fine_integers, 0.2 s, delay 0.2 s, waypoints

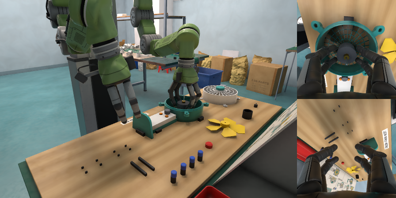R 483 -219 142, 13 22 -97, -87 49 0, 43, tips 18 -30 147, 18 29 146, -18 29 146, -18 -30 146. L 427 88 57, 0 -1 -100, 100 4 0, 49, tips 18 32 147, 18 -32 147, -18 -32 146, -18 32 146. Base. Camera 853 -475 351, -70 61 -37, 67 75 -2
48251,-21925,14218,-14694,25141,1916,4315,1835,-2981,14677,1842,2934,14646,-1842,2949,14628,-1842,-3008,14642,42703,8759,5651,21701,22682,-118,4866,1822,3242,14662,1842,-3223,14686,-1842,-3212,14636,-1842,3213,14634,0,0,0

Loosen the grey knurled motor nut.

48219,-21910,14240,-14762,25093,1932,4373,1836,-3023,14677,1842,3009,14652,-1842,2984,14561,-1842,-3086,14573,42714,8731,5581,29655,10303,-17,4930,1869,3170,14659,1842,-3250,14680,-1842,-3198,14632,-1842,3196,14636,-22,-32,-2
